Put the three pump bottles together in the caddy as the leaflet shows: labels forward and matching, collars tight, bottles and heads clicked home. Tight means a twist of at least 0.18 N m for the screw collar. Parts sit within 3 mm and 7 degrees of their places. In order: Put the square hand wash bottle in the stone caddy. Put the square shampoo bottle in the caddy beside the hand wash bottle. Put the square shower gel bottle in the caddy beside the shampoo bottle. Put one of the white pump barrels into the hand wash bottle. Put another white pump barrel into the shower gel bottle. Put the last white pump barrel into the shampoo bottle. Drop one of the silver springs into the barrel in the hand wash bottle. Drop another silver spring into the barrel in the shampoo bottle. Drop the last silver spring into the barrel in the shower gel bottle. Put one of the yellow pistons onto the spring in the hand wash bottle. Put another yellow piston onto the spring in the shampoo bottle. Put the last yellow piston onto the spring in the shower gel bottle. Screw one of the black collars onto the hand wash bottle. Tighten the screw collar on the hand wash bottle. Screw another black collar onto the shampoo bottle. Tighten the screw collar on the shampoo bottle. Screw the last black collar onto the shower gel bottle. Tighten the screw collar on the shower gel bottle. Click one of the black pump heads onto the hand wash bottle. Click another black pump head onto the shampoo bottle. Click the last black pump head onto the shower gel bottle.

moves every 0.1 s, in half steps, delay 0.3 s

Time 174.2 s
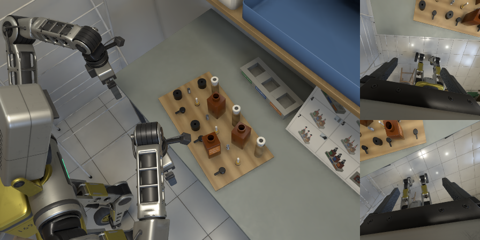C561 R457730332500600500547500412110e457687260 L412720402500600500547500412110e347678430

hold
R500494500 L500494500
R500482500e500482500 L500482500e500482500
R500466500e500464500 L500466500e500464500
R500454500e500456500 L500454500e500456500
R500448500e499456502 L500448500e501456498
R500452500e499456502 L500452500e501458498
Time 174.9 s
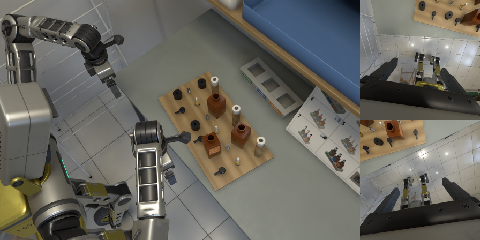C561 R457727332500600500547500412110e457685260 L412717402500600500547500412110e347676430

R500460500e500460500 L500458500e500460500
R500468500e501462498 L500466500e499462502
R500480500e503470499 L500480500e498468503
hold
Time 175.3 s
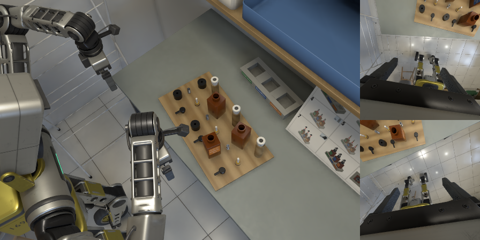C561 R457716332500600500547500412110e457675260 L412706402500600500547500412110e347666430

hold
hold
hold
hold
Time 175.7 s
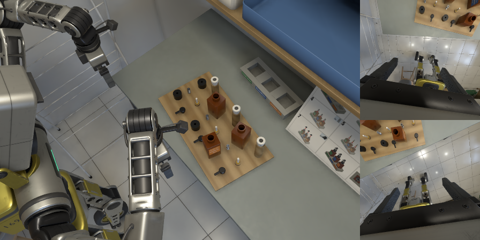C561 R457713332500600500547500412110e457669260 L412703402500600500547500412110e347660430

L500502500
L500510504500504500500
L499524511499508502500
L496540516497512501500e501536526
L493556521496516503500e498552536
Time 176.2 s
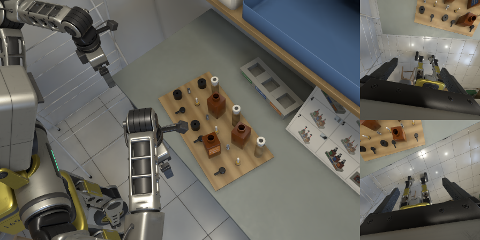C561 R457713332500600500547500412110e457669260 L412703402500600500547500412110e347660430

L490568526495522502500e493562537
L487578527496524500500e486570538
L480584528497524498500e480576535
L473588528498524499500e471580532
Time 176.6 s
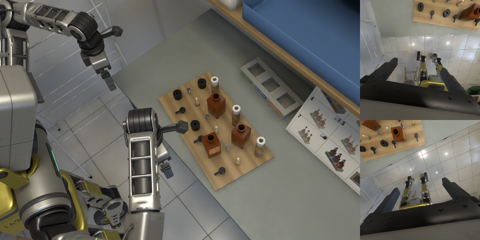C561 R457713332500600500547500412110e457669260 L411713406498600498537499407110e347667435

L466588527498524499500e463578525
L463584525499522497500e453572517
L459576523502520497500e448564510
L457568519504518497500e450558504
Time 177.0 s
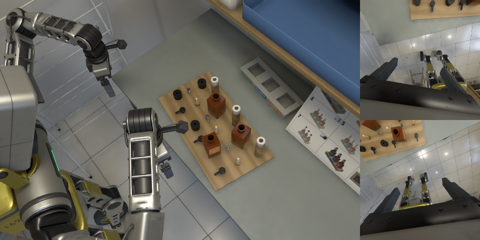C561 R457713332500600500547500412110e457669260 L406732412499600496519496402110e342684443

L459558516505516498500e453542499
L463546513504512500500e456528496
L469534510504510500500e466522495
L477522508e475516495
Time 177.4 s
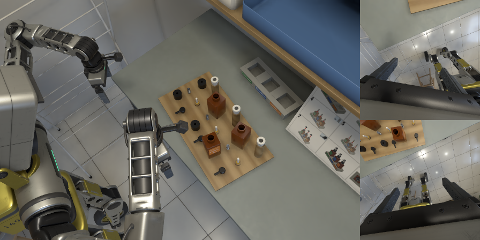C561 R457713332500600500547500412110e457669260 L397748416500600497504497400110e332698446

L486512504502504501500
hold
hold
hold
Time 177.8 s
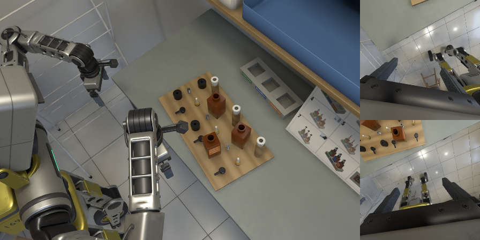C561 R457713332500600500547500412110e457670260 L391755418500600500498500400110e324704444

B500500496
B500500486
B500500471
R501500498 L503500499 B500500458
B500500446
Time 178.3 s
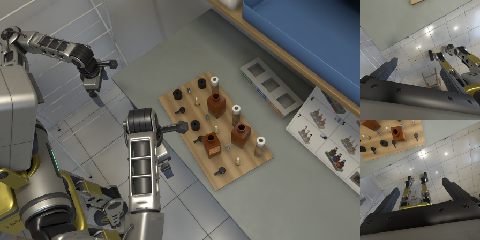C561 R457713331500600500547500412110e457670260 L391755418500600500496500400110e324704445

B500500437
R499500497 L501498498 B500500431
B500500428
B500500428
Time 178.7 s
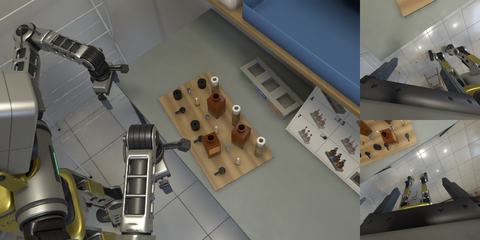C561 R458713319500600500536500407110e449670248 L403755413500600500485500401110e339704448

B500500430
B500500436
B500500444
B500500454
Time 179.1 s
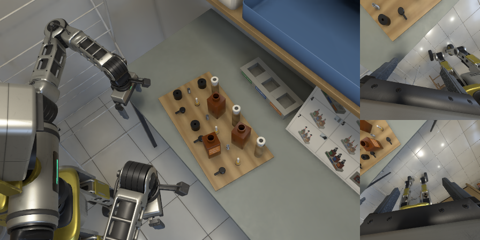C561 R456713297500600500515500401110e432670230 L423755401500600500464500407110e368704448

L499502502 B500500467
R501500503 B500500481
L499500502 B502500494
R501500503 L499500502 B509500503
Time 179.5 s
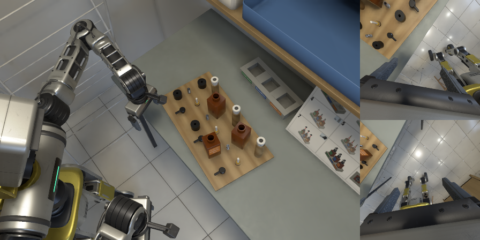C561 R450713280500600500497500400110e416670218 L436755388500600500448500415110e391704444

B520500509
B533500513
B544501516
B552501519
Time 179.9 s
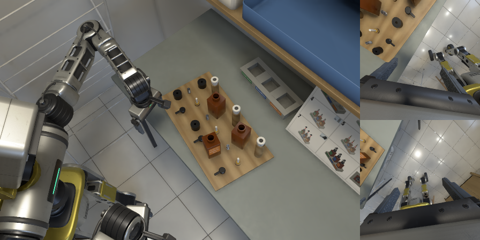C561 R450713277500600500495500400110e414670216 L439755386500600500445500416110e396704443

B558501521
R502500501 L499500502 B563501523
B565502524
L502500501 B563502524
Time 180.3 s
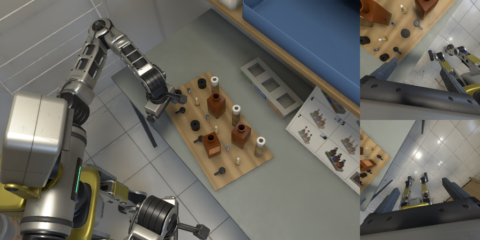C561 R470713281500600500499500400110e437670219 L454755389500600500450500414110e407704444

B560501522
B554501520
B547501518
B537500514
